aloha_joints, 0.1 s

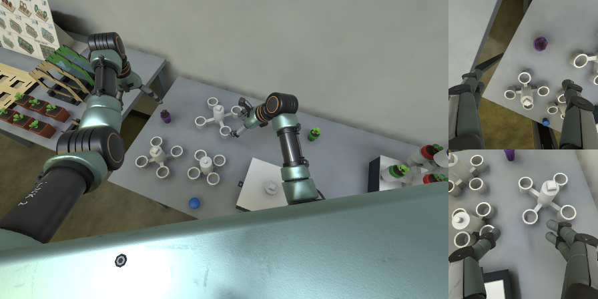R joints 7 -2 99 24 -85 40, 535 -124 861, 34 44 -83, 80 -61 1, 75, tips 0 -47 145, 12 46 147, -12 46 147. L joints 51 0 48 0 -99 90, 657 237 911, 0 0 -100, 0 -100 0, 126, tips 0 75 145, 12 -74 147, -12 -74 147. Torso joints 759. Base. Head -9 63. Camera 117 -9 1500, 45 -7 -89, -15 -99 0
[0.888, -0.001, 0.834, -0.002, -1.720, 1.571, 1.00, 0.000, 0.075, 0.145, 0.012, -0.074, 0.147, -0.012, -0.074, 0.147, 0.130, -0.034, 1.731, 0.426, -1.479, 0.690, 0.60, 0.000, -0.047, 0.145, 0.012, 0.046, 0.147, -0.012, 0.046, 0.147, 0.759, 0.000, 0.000, 0.000, -0.149, 1.101]

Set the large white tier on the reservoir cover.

[0.888, -0.001, 0.834, -0.002, -1.721, 1.571, 1.00, 0.000, 0.075, 0.145, 0.012, -0.074, 0.147, -0.012, -0.074, 0.147, 0.245, -0.077, 1.540, 0.403, -1.330, 0.722, 0.60, 0.000, -0.047, 0.145, 0.012, 0.046, 0.147, -0.012, 0.046, 0.147, 0.759, 0.000, 0.000, 0.000, -0.149, 1.101]
